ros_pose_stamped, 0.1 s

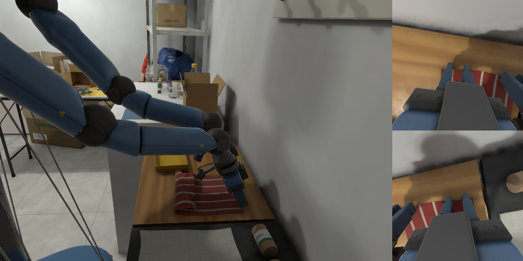R 721 -68 25, 42 0 -91, 0 -100 0, 26. L 721 67 24, 42 0 -91, 0 -100 -1, 26. Base. Camera 510 -699 540, 8 91 -40, 100 -7 4
right_pose: {position: {x: 0.7207, y: -0.0684, z: 0.0249}, orientation: {x: -0.976, y: 0.001, z: -0.217, w: 0.001}}
right_gripper: {position: 0.0264}
left_pose: {position: {x: 0.7210, y: 0.0672, z: 0.0237}, orientation: {x: -0.976, y: 0.003, z: -0.216, w: 0.003}}
left_gripper: {position: 0.0257}
base: {forward: 0.0000, left: 0.0000, turn_left: 0.000}

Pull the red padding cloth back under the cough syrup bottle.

right_pose: {position: {x: 0.7210, y: -0.0674, z: 0.0154}, orientation: {x: -0.976, y: 0.001, z: -0.217, w: 0.001}}
left_pose: {position: {x: 0.7212, y: 0.0683, z: 0.0152}, orientation: {x: -0.976, y: 0.003, z: -0.217, w: 0.003}}
base: {forward: 0.0000, left: 0.0001, turn_left: 0.000}
